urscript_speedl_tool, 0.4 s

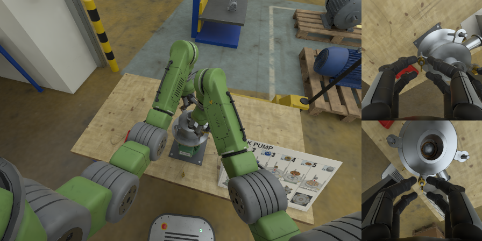R 84 595 362, 0 100 -1, 75 1 67, 18, tips 18 -17 147, 18 17 146, -18 17 147, -18 -17 147. L 11 594 497, 0 100 0, 60 0 -80, 18, tips 18 17 147, 18 -17 146, -18 -17 147, -18 17 147. Base. Head 6 56. Camera 1646, 0 83 56, 100 0 0

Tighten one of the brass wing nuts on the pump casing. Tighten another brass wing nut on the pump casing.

speedl(in_tool([0.000, 0.001, 0.030, -0.01, 0.01, 0.01]), a=5) # right
rq_move(230) # right
set_thumb([0.000, 0.012, 0.001]) # right
set_index([0.000, -0.008, 0.000]) # right
set_middle([0.000, -0.010, 0.000]) # right
set_ring([0.000, 0.011, 0.000]) # right
speedl(in_tool([-0.001, 0.000, 0.002, 0.00, 0.00, 0.00]), a=5) # left
rq_move(231) # left
set_thumb([0.000, -0.012, 0.000]) # left
set_index([0.000, 0.009, 0.000]) # left
set_middle([0.000, 0.010, 0.001]) # left
set_ring([0.000, -0.011, 0.001]) # left
set_base([0.000, 0.000, 0.000])
set_head([0.00, 0.00])
